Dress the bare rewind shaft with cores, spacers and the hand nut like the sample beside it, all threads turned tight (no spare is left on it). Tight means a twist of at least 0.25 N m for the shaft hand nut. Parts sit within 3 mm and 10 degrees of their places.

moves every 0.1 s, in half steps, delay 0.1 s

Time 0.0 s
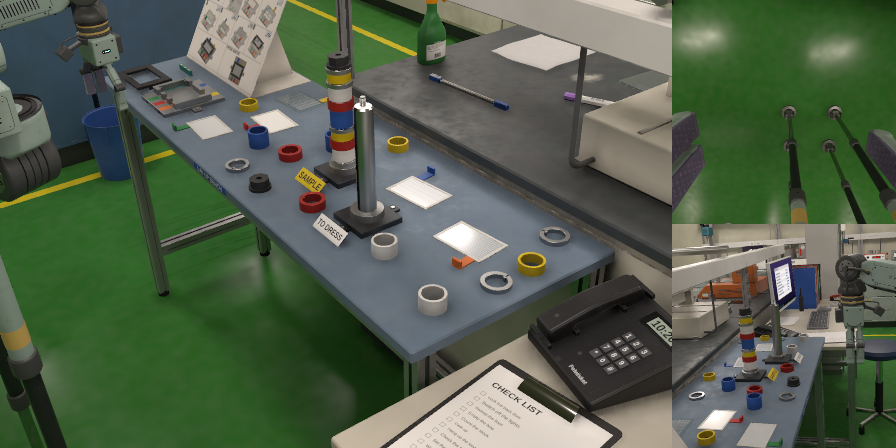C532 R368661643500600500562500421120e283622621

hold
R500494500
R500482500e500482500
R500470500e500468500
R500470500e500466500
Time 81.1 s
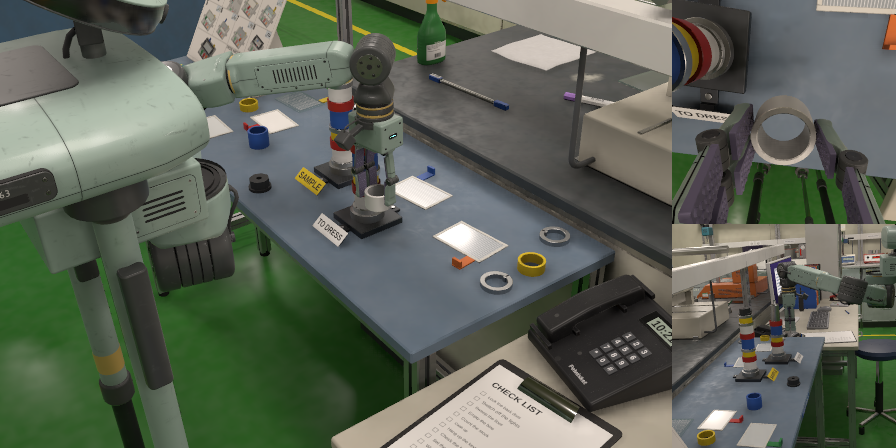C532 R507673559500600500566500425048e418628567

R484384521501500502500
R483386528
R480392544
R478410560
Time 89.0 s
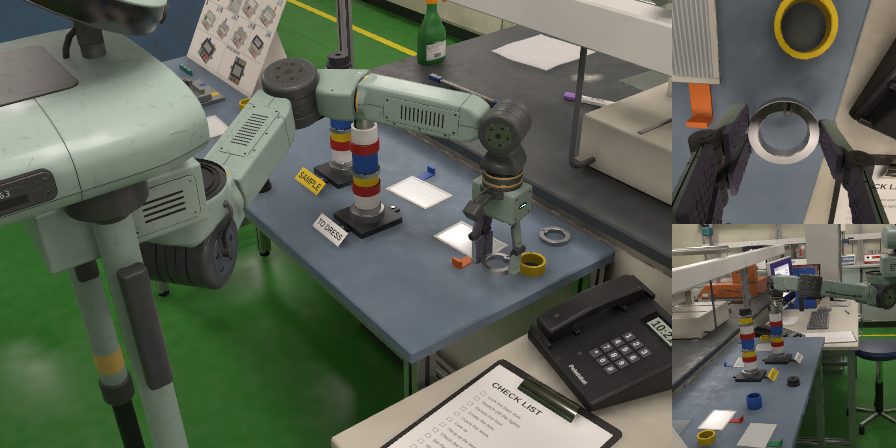C532 R556689530500600500574500433055e471626563

R498386524500430500500e489450487
R497382525500426500500e493462488
R495386527498426501500e492454484
R491392531498424501500e488444479
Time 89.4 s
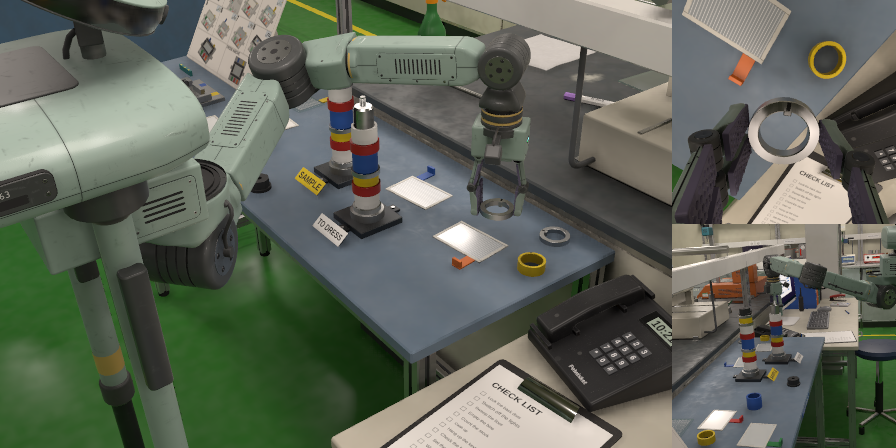C532 R555667534501600500596499474055e469619561

R484400536500422500500e487462488
R471422547501418502500e475476497
R460444558501418502500
R448464565500418500500e447490512
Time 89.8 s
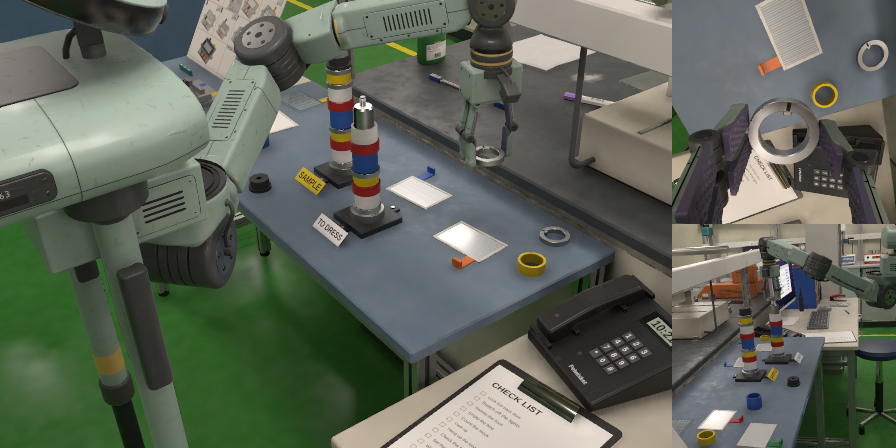C532 R551648543500600500595500533055e465610558

R437474571500418500500e438500517
R436484574500418500500
R434484574500418500500
R436482574500418500500e439488502
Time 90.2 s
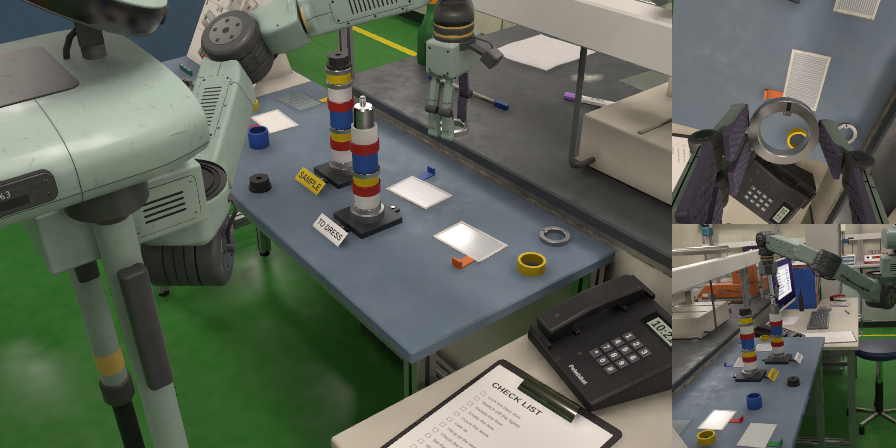C532 R536642560501600500552500585055e448606560

R434482574499416503500e447502507
R436484574499418503500e450500504
R436484574500418500500
R435482570500420500500
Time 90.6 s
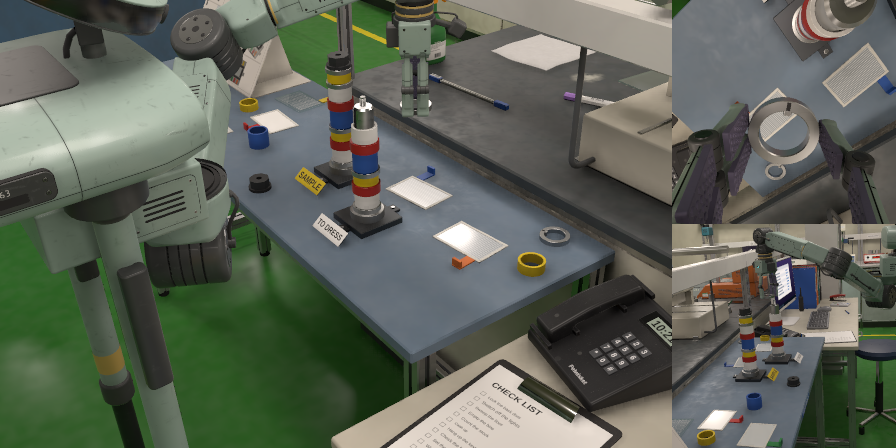C532 R521638576500600500492501600055e437605560

R435484565501420502500e457494493
R437488549501430502500e460508500
R441494531501442502500e457506499
R457498512500462500500e464502496
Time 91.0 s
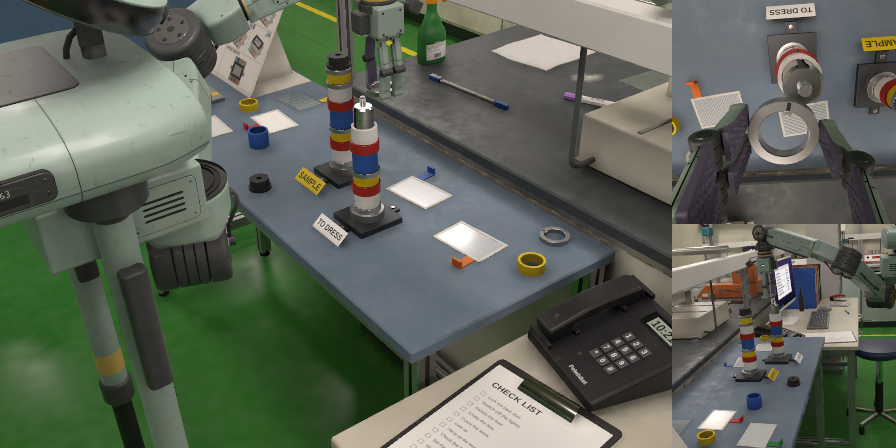C532 R509636587500600500448501585055e429605560

R470500501500476500500e474506499
R483502496500488500500e487512505
R490502495501494502500e492514507
R495500498
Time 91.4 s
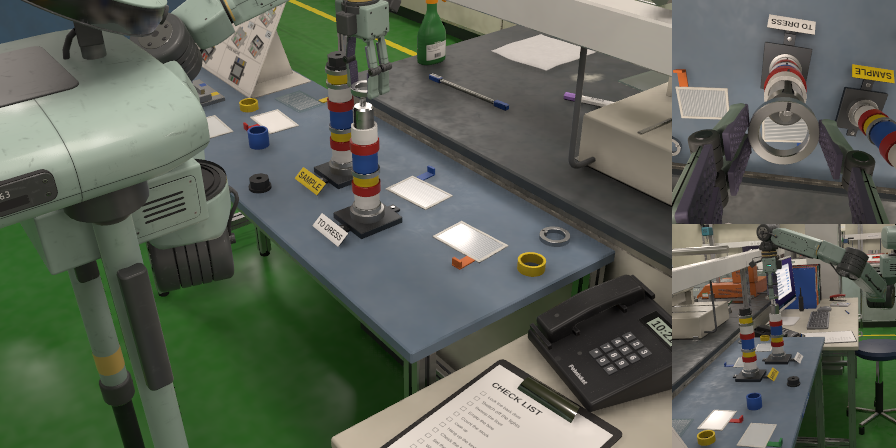C532 R503636587500600500434500575055e423607560

hold
hold
R497516499
R494530496
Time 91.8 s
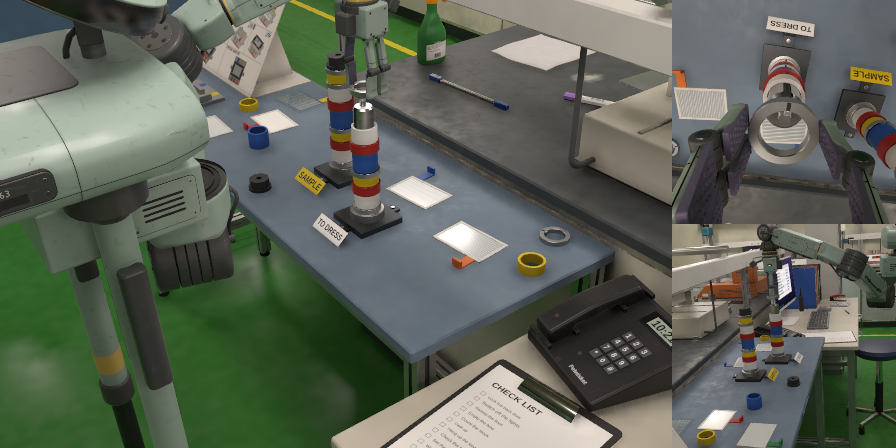C532 R503636587500600500434500575055e423608560

R495532498
R497526499
R499524498
R500524500
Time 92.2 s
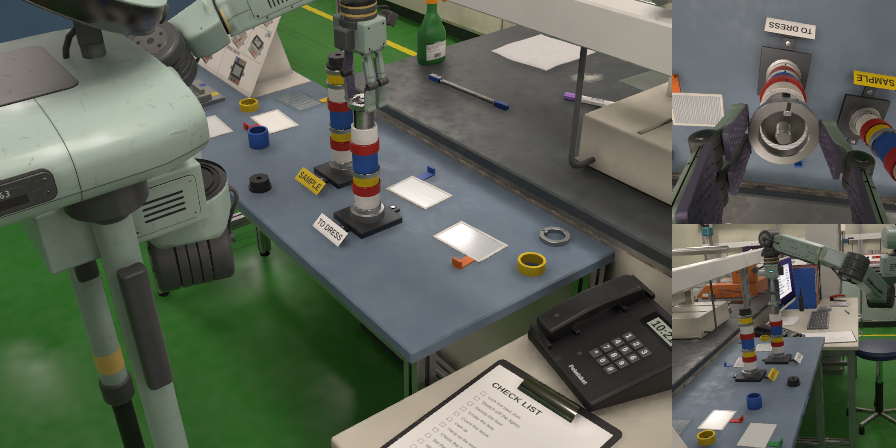C532 R502643586500600500434500575055e420610561

R500530500
R500538500
R500534500
R500526500500500500517
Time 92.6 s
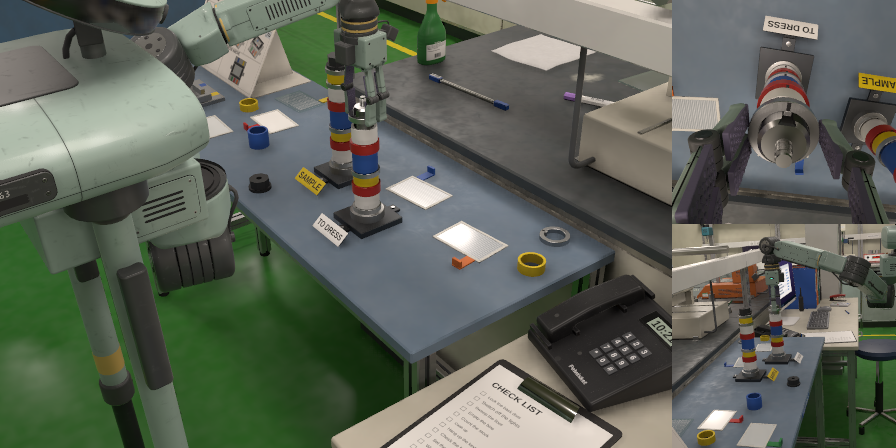C532 R502650586500600500434500575055e419613562

hold
hold
R500500500
hold
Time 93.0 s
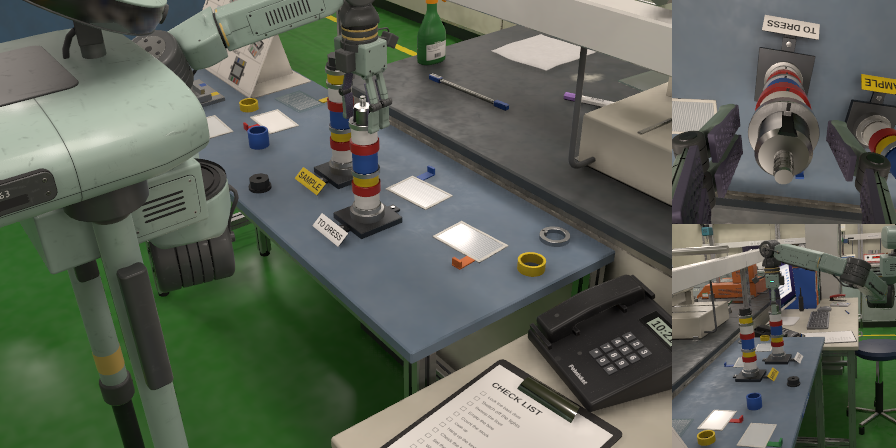C532 R502652586500600500434500575071e418615563

hold
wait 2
R517500517
R540502532
R569516525
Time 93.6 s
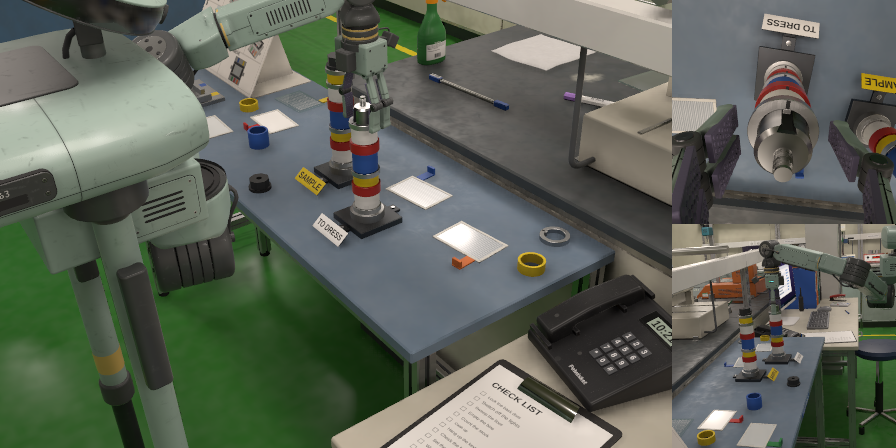C532 R503652587500600500434500575072e420615563

R591532504
R597546469
R589554441
R581554426
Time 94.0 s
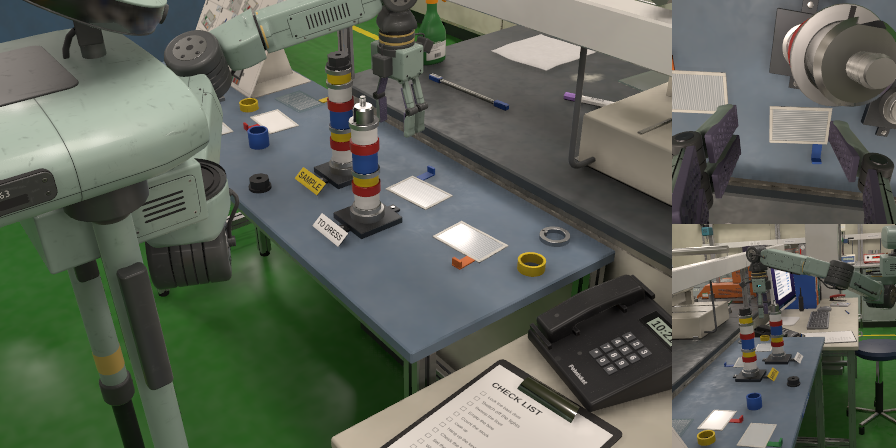C532 R521658588499600500434500575072e436617566

R581556420
R580556423499498498500
R578554423
R579556421
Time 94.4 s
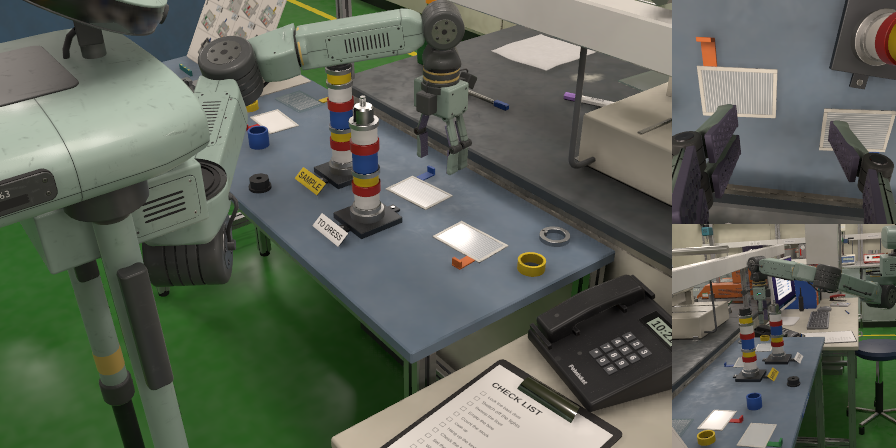C532 R538670572499600500433499575072e449621567

R579554421
R582554422
R582552422
R579548427
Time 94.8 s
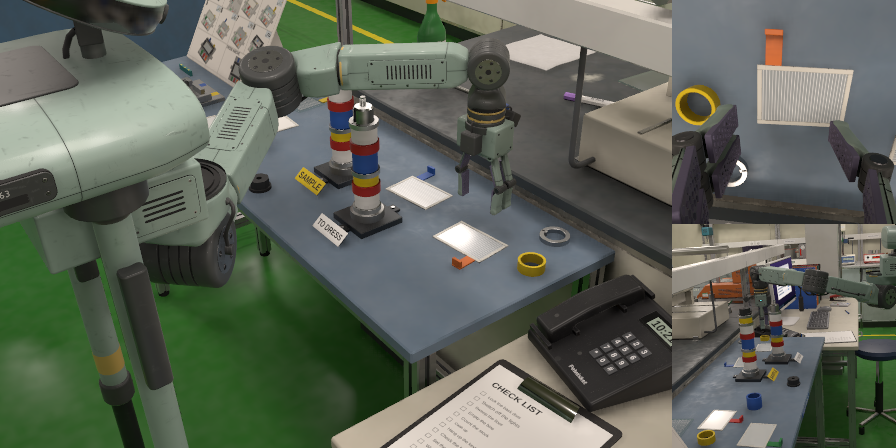C532 R558683553499600500433500574072e470626563

R574544431
R558536446
R538524464
R519510482
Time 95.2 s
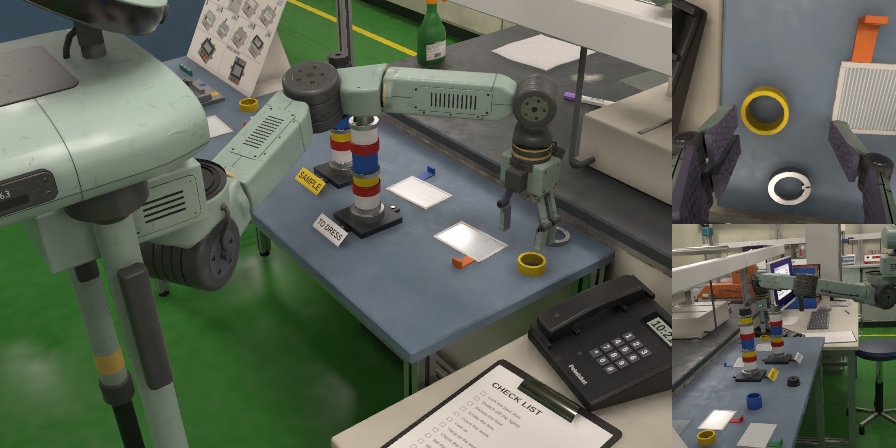C532 R572692540499600500433499574072e484631557

hold
hold
hold
R501522502
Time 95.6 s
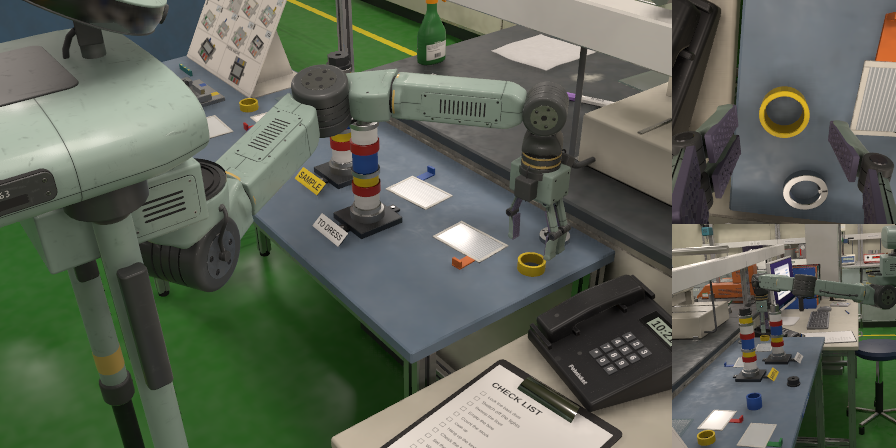C532 R573693539500600500433500574072e485631557

R501544502e500528506
R500548500
R500536500
R500518500
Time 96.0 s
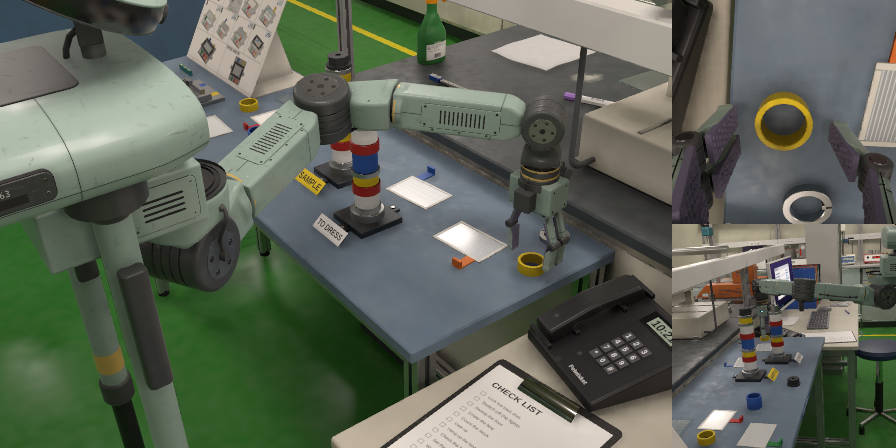C532 R574700539500600500433500574072e485635558

hold
hold
R500500500500500500474
hold
hold
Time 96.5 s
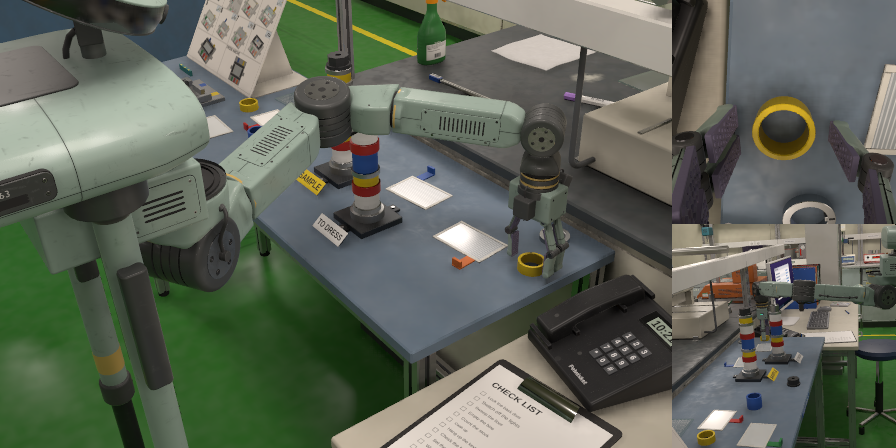C532 R573702539500600500433500574071e485636558

hold
hold
hold
hold
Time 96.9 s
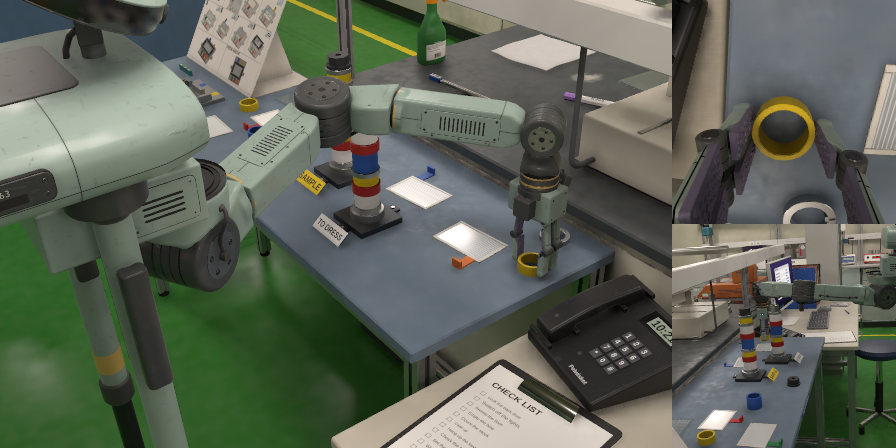C532 R574702539500600500433500574048e485636558

hold
R496474501
R491448505
R474426521
R451420536
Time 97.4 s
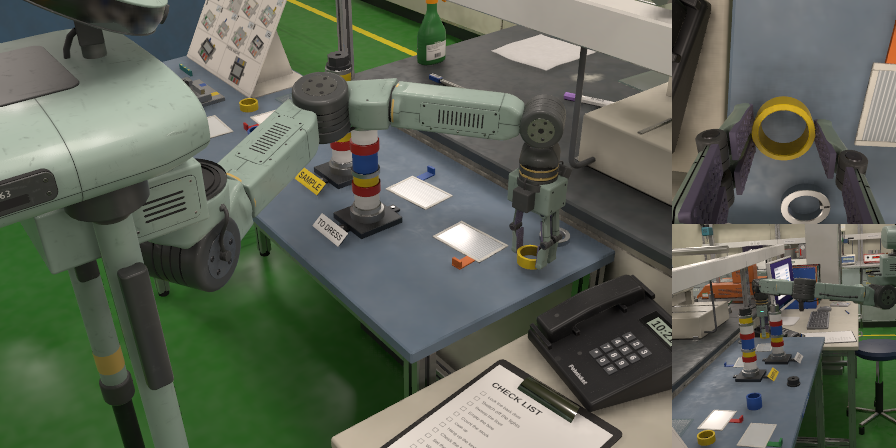C532 R572695540500600500433500574048e482631559

R435414548
R428416553
R428416553
R426416554
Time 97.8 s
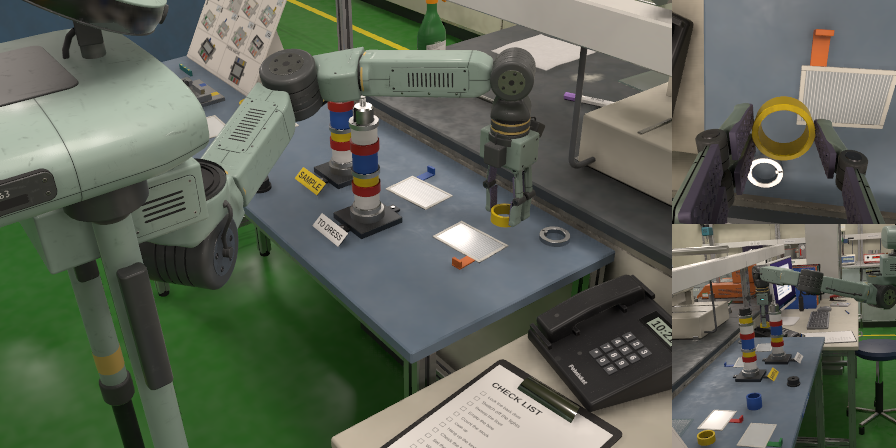C532 R558677550500600500433500574048e466622563

R427414556
R427412556
R429412555
R427412556
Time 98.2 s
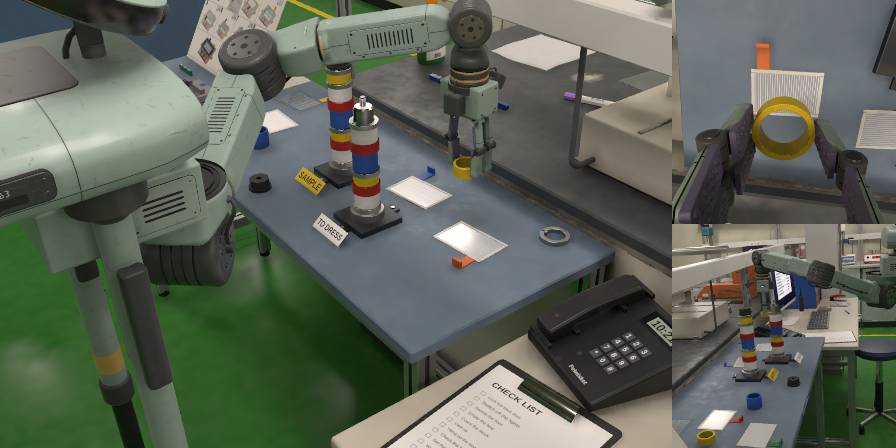C532 R544660560501600500433500574048e455616564

R427412556
R425418556500502500500
R418430559
R411448558
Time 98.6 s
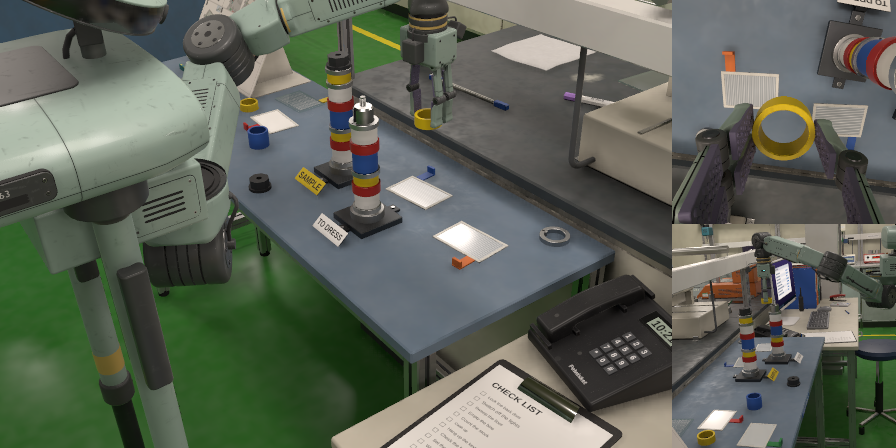C532 R528642572501600500434501575048e442609562

R410466556
R418484548
R439496536
R459502522
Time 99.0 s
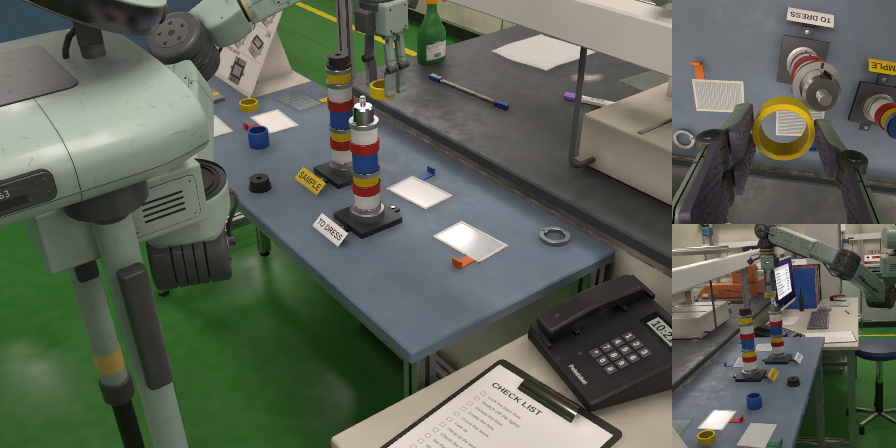C532 R510633583501600500434501575048e429607561

R478502510501500502500
R488502507
hold
hold
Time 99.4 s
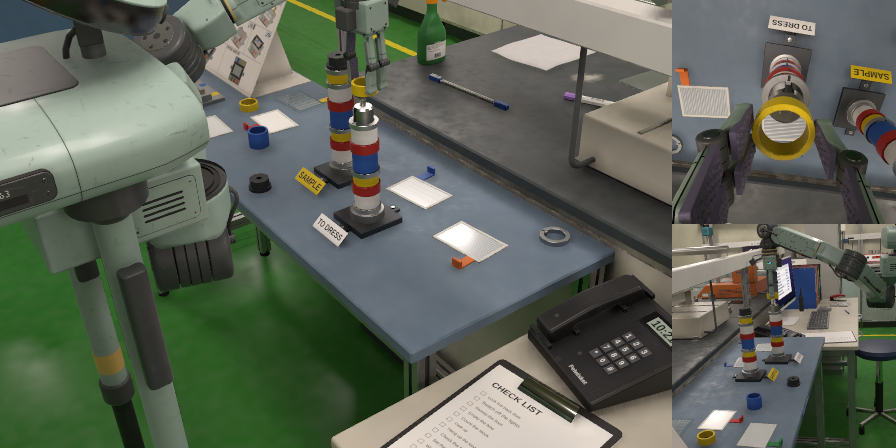C532 R503634587501600500434500575048e424608561

R500500500
hold
R500502500
R497516499
R495530498
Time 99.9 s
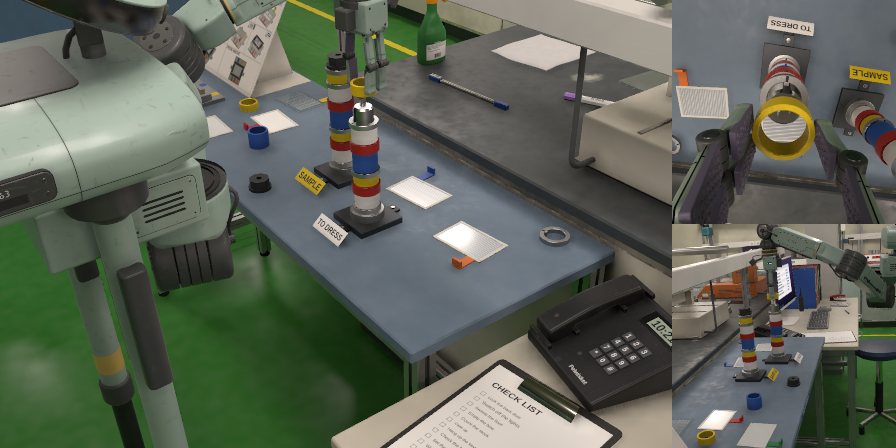C532 R503634587500600500434500575048e424608561

R495534498
R497530499
R500528500
R502530499e495520508
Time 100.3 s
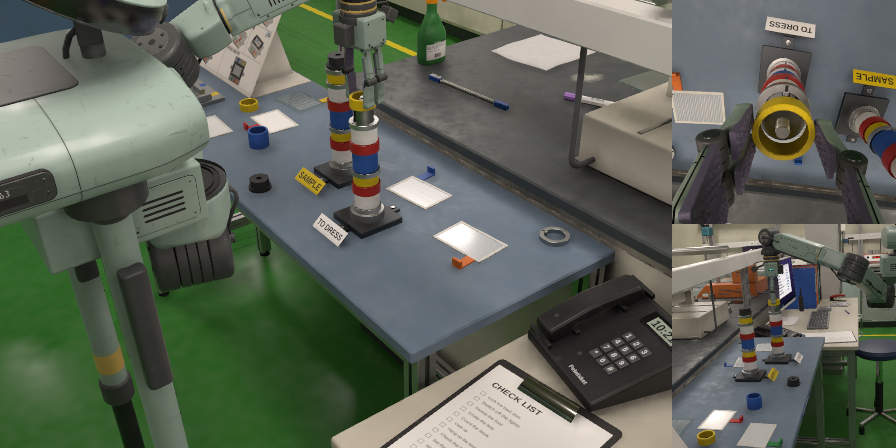C532 R502642586500600500434500575048e421612562

R500530500
R500526500500500500524
R500516500
hold
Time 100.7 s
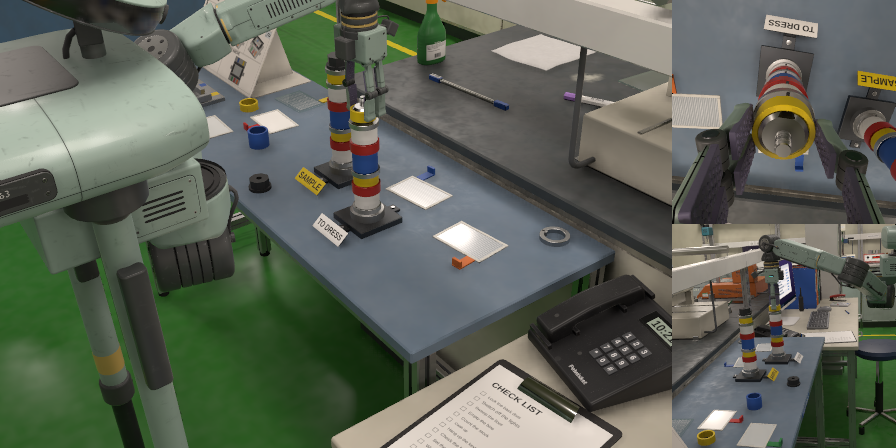C532 R502647586500600500434500575051e420615563

hold
hold
hold
hold
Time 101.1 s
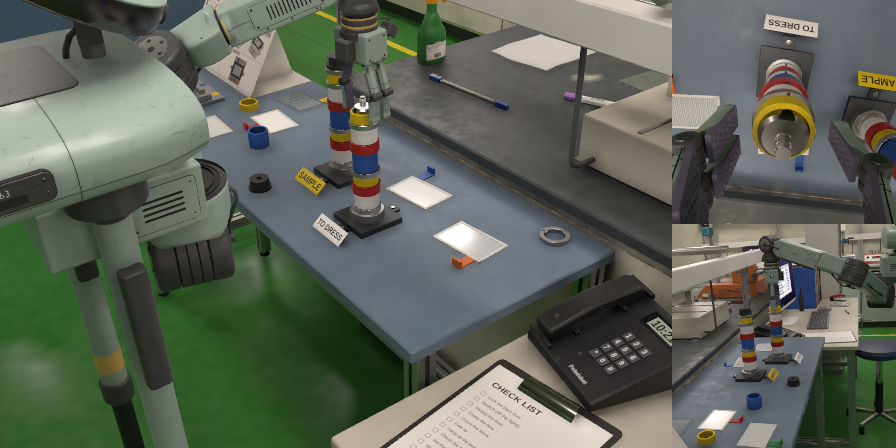C532 R502647586500600500434500575072e420615563

hold
R516508515500502500500
R539520528500504500500
R569536525501504497500
R594550511503504497500
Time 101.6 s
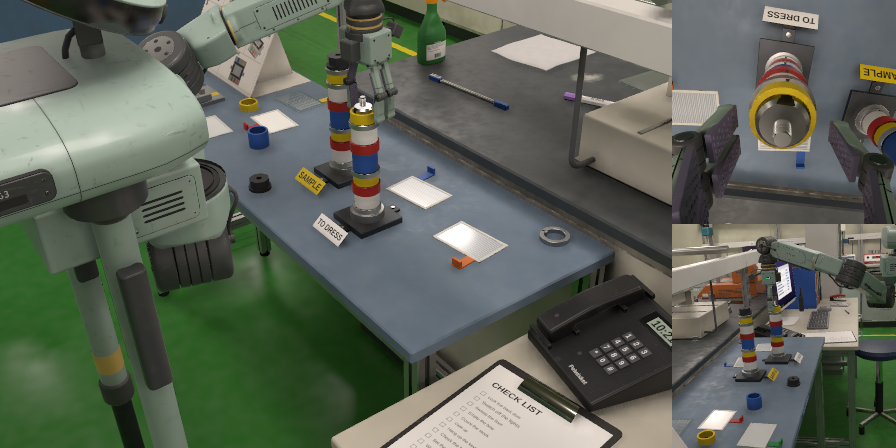C532 R508650590500600500435500576072e427617565

R607556489505504496500
R609556471507504495500
R608556463506504493500
R607554459503504492500
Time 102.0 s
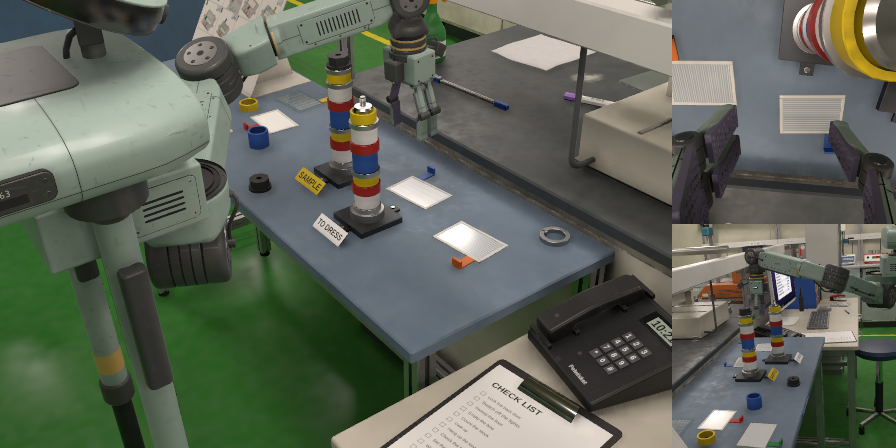C532 R530662587503600503437500578072e444622568

R604554458504502494500
R605556456504502494500
R604554454504502494500
R604552452502502495500
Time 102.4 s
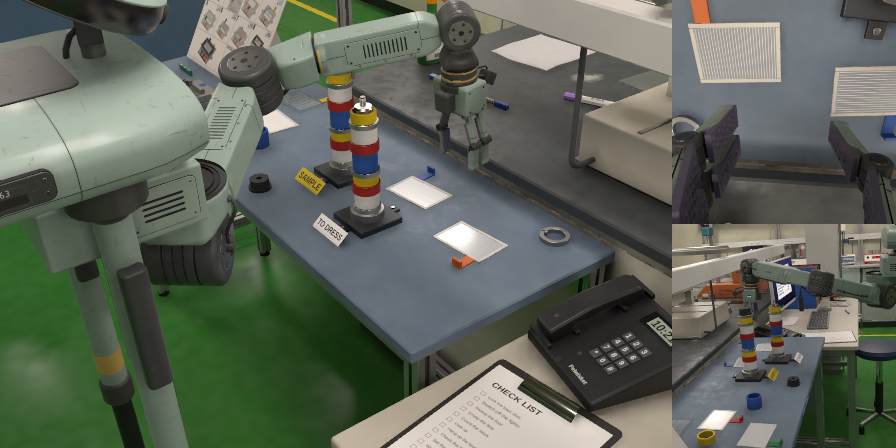C532 R550672580506600505439500579072e457625567

R603552450502502495500
R602552448502504495500
R600552449
R595548451503502497500
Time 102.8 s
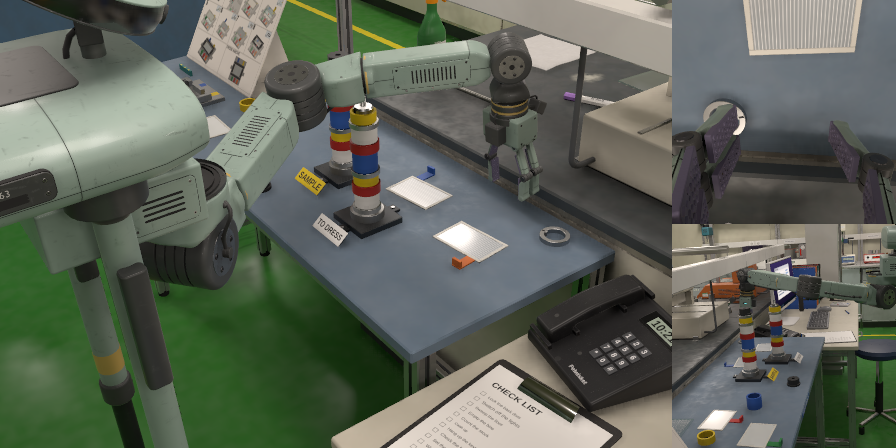C532 R574685569509599506440500580072e481633559

R574536463
R548524475502502495500
R524512489
hold
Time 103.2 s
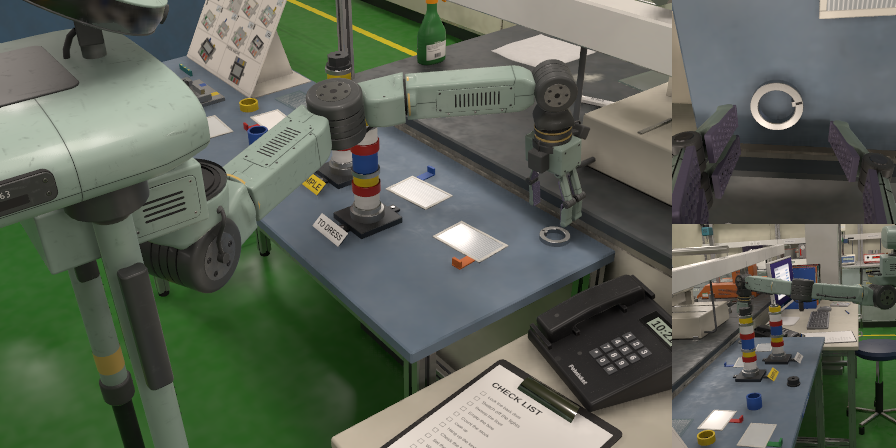C532 R588692562510599507441500581072e491636554

hold
hold
R500516500
R500532500
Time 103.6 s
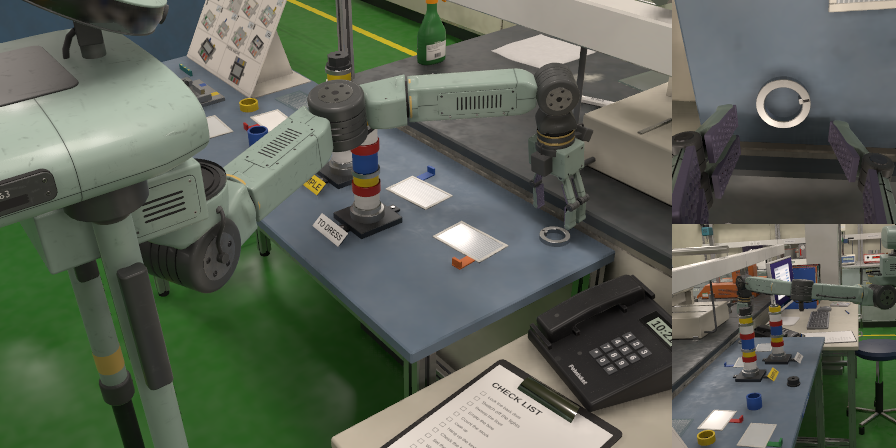C532 R588692562511599508442500581072e491636554

R502544499
R502546499
R500536500
R500526500
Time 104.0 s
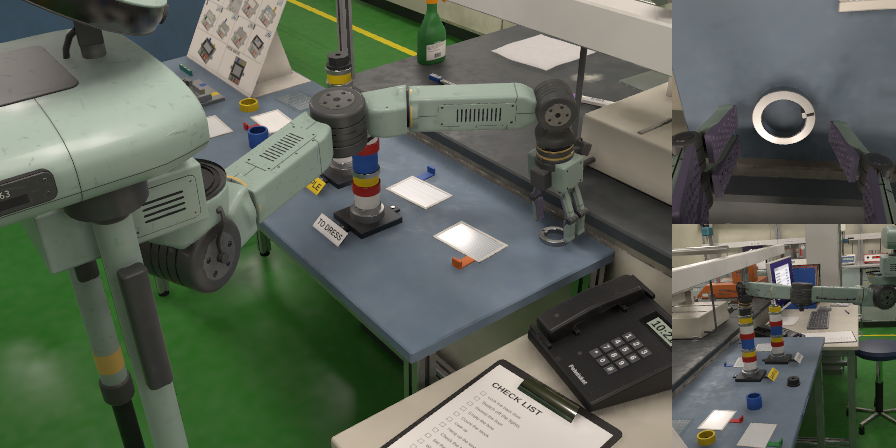C532 R589700562511599508441500581072e491640554

R500512500
hold
hold
R500500500500500500481
R500500500
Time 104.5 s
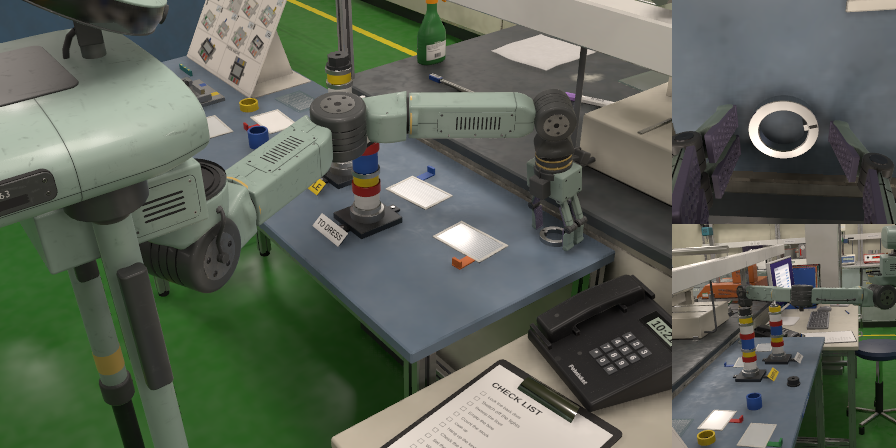C532 R589704562511599508442500581072e491642555

hold
hold
hold
hold
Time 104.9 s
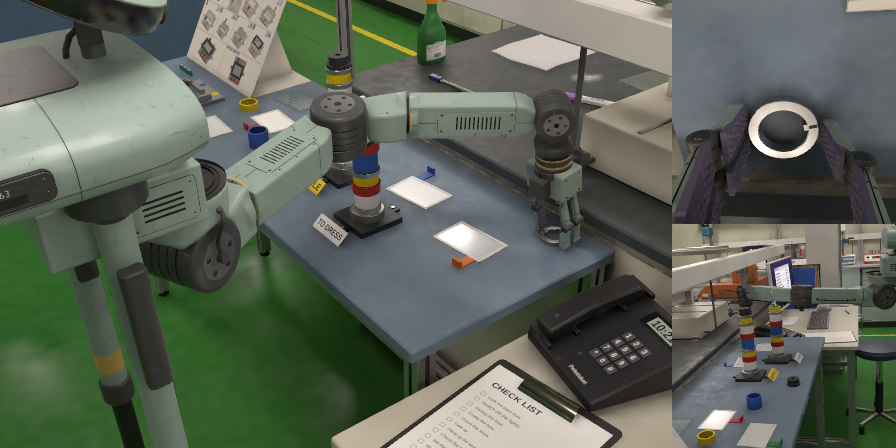C532 R589704562511599508441500581055e491642555

hold
hold
R497476499500498500500
R491452499499492503500
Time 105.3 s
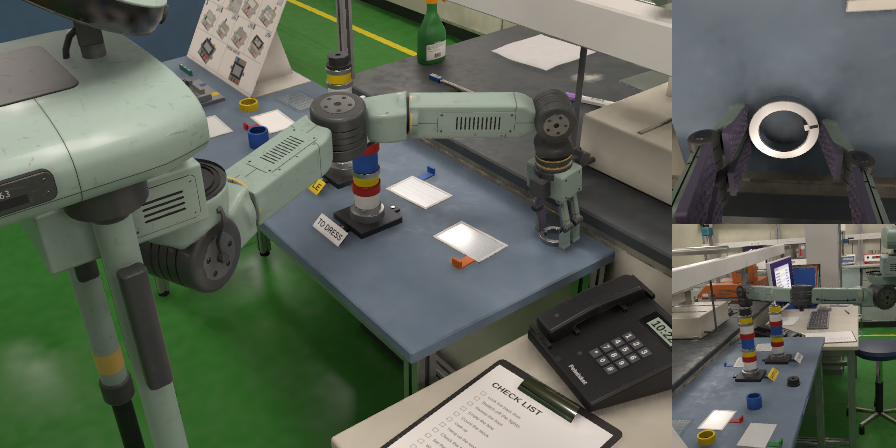C532 R589704562511599508442500581055e491642555

R468436499496474506500
R442434501492454507500
R420426505490444508500
R410426506490444508500e439466530
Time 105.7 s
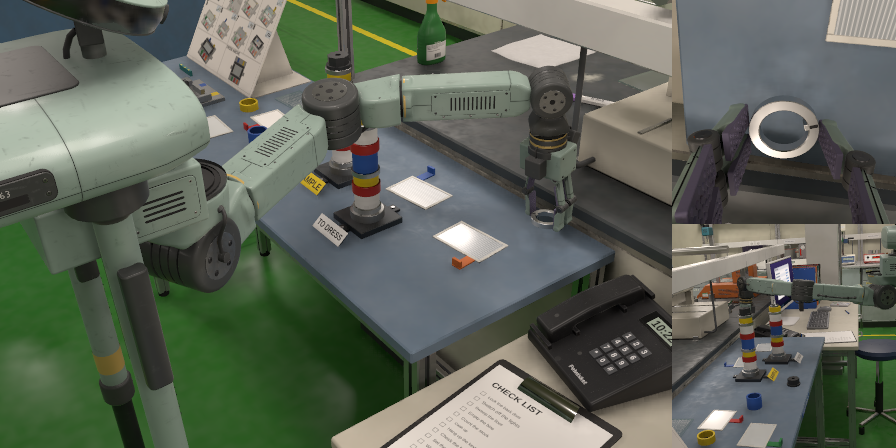C532 R580690561506600506424501565055e484632558

R405422510491450505500e426462530
R409422513495458504500
R409418515497464503500
R410416517497468503500
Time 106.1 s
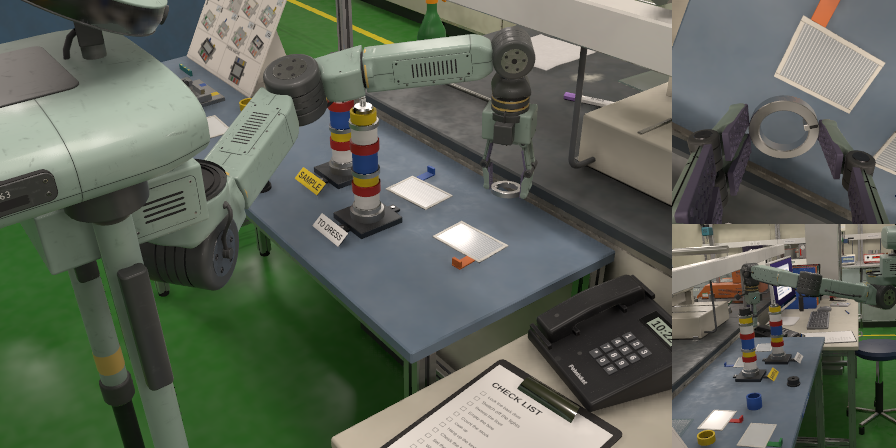C532 R563675563502600503408501538055e472626562

R413418518496468501500
R412416516496468501500
R412418516497468503500
R413420518499468503500
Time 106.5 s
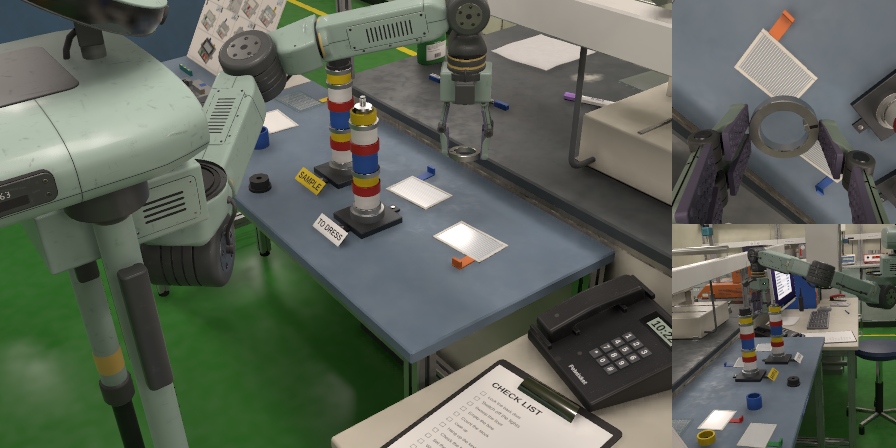C532 R542655567501600501401501512055e451614563

R410422521498468501500
R406426529498468501500
R405442543498470501500
R407458553498470501500
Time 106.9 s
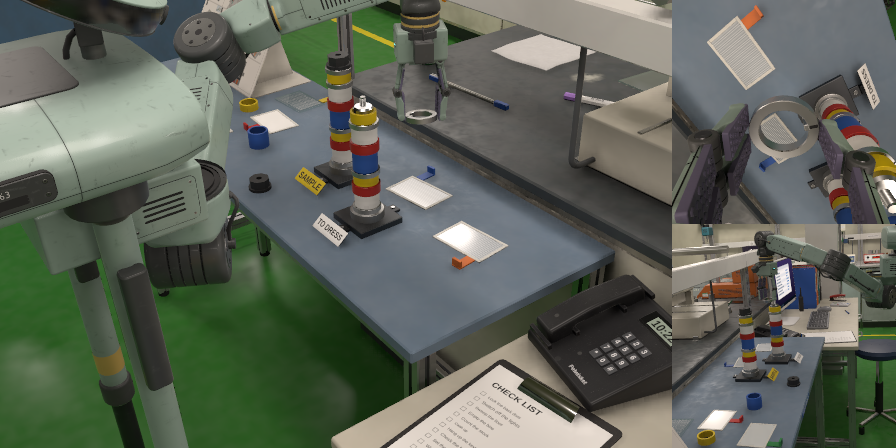C532 R522639572501600501401501489055e435606561

R413474559498472501500
R429488555499478503500
R454498541499486503500
R472500528501492502500e484510504
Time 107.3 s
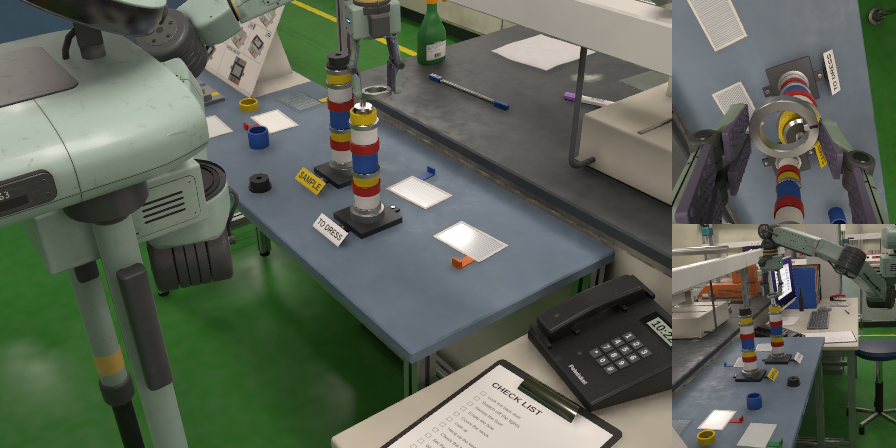C532 R507634582501600500404501472055e425605559

R482500515500496500500e492514507
R490500508500496500500e497514508
R496500506
hold
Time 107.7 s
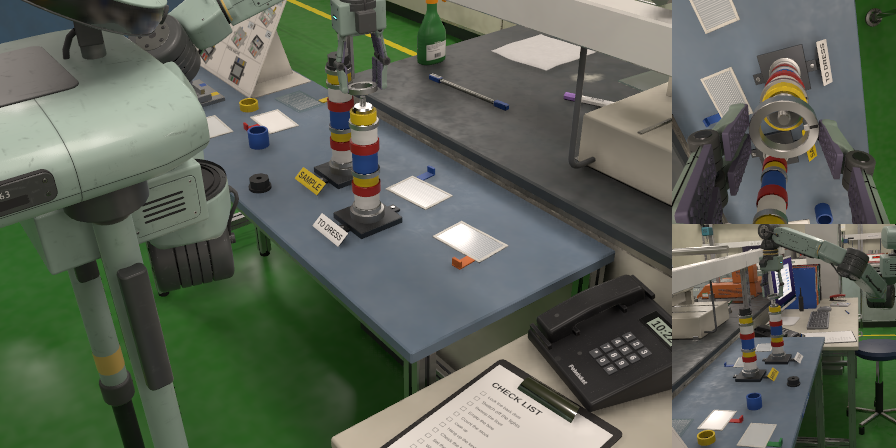C532 R502634587500600500405500468055e422608560

R500500500
hold
R499502498503500501500
R500516496510502503500
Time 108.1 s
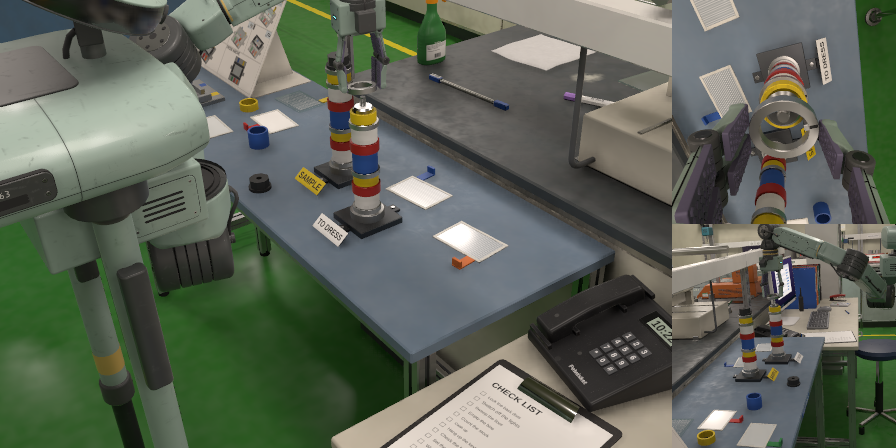C532 R502634587500600500405500467055e422608560

R502530493517502506500
R502532495515502505500
R502528495510502503500
R499526498
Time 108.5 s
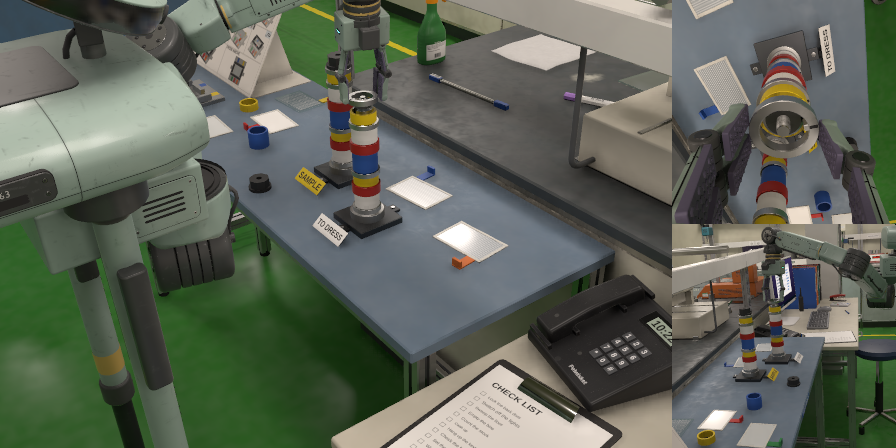C532 R502640586497599510405500469055e421607560

R500522500503500501517
R500512500
R500504500
hold
